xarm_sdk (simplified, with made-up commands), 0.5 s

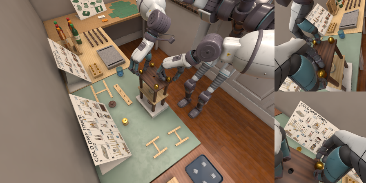R 759 -105 332, 0 -1 -100, 100 -3 0, 31, tips 21 32 153, 34 84 154, 9 84 154. L 672 30 333, -1 0 -100, -61 79 0, 32, tips 22 -32 153, 34 -84 155, 9 -85 154. Base. Camera 1063 317 861, -31 -49 -82, -81 58 -4
right.set_servo_cartesian([758.8, -104.9, 332.4, -179.9, 0.7, 88.0])
right.set_gripper_position(222)
right.move_thumb(21.5, 32.3, 152.6)
right.move_index(34.0, 83.8, 154.4)
right.move_middle(9.2, 83.9, 154.2)
left.set_servo_cartesian([672.4, 30.0, 332.7, 179.8, -0.3, -142.2])
left.set_gripper_position(229)
left.move_thumb(21.8, -31.8, 153.1)
left.move_index(33.6, -83.6, 154.5)
left.move_middle(8.7, -84.9, 154.1)
base.move(0.0, 0.0, 0.0)

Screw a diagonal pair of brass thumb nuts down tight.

right.set_servo_cartesian([759.3, -105.1, 333.5, -180.3, 0.2, 126.8])
right.move_thumb(21.3, 32.0, 152.6)
right.move_index(34.0, 83.9, 154.4)
right.move_middle(9.2, 83.5, 154.2)
left.set_servo_cartesian([672.8, 29.3, 333.4, 180.0, 0.1, -103.3])
left.move_thumb(21.0, -32.1, 152.9)
left.move_index(33.5, -83.9, 154.6)
left.move_middle(8.6, -85.3, 154.0)
base.move(-0.2, -0.1, 0.0)
